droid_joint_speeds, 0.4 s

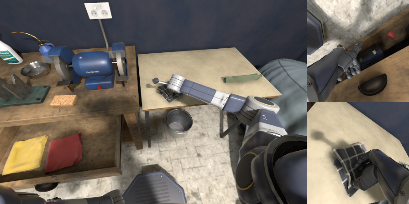R joints 39 65 -93 84 28 -72 78, 590 -192 818, 4 2 -100, 92 -39 3, 38, tips 11 12 124, 21 64 126, 3 66 126, -13 63 122, -28 65 110. L joints 79 -12 35 86 56 -97 67, 156 434 714, 100 9 1, -1 0 100, 0, tips 64 -96 80, 20 -33 103, 5 -36 101, -8 -31 95, -22 -29 72. Torso joints 547. Base. Head -8 53. Camera 105 -11 1400, 59 -8 -80, -14 -99 0

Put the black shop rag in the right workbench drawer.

[-0.34, -0.07, 0.19, -0.20, -0.12, -0.49, 0.54, 0.58, 0.000, 0.000, 0.000, 0.000, 0.000, 0.000, 0.000, 0.000, 0.000, 0.000, 0.000, 0.000, 0.000, 0.000, 0.000, 0.00, 0.00, 0.00, 0.00, 0.00, 0.00, 0.00, 1.00, 0.000, 0.000, 0.000, 0.000, 0.000, 0.000, 0.000, 0.000, 0.000, 0.000, 0.000, 0.000, 0.000, 0.000, 0.000, 0.000, 0.000, 0.000, 0.000, 0.00, 0.00]
